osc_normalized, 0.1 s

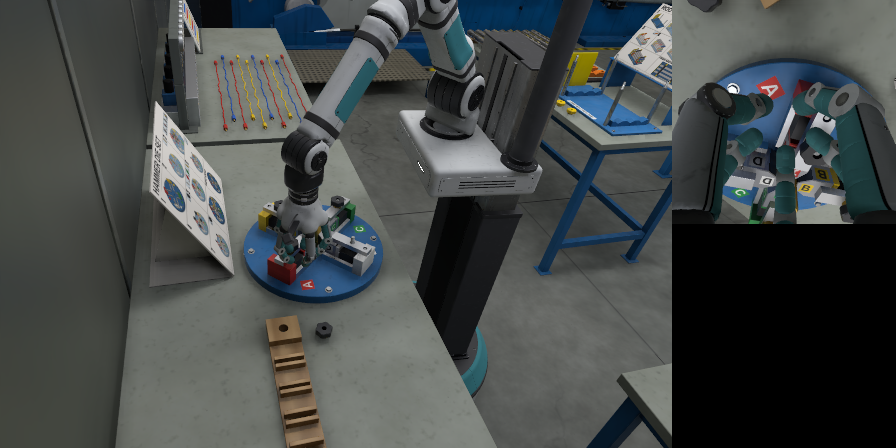R 485 323 126, 0 -1 -100, 23 -97 1, 41, tips 0 -28 147, 26 -11 146, 17 23 147, -15 24 147, -27 -8 146. Base. Camera 593 1102 835, -18 -76 -62, -98 16 8

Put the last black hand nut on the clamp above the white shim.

[-0.026, 0.100, -0.046, 0.003, 0.002, 0.285, 0.47, 0.000, 0.000, 0.000, 0.000, 0.000, 0.000, 0.000, 0.000, 0.000, 0.000, 0.000, 0.000, 0.000, 0.000, 0.000, 0.000, 0.000, 0.000]
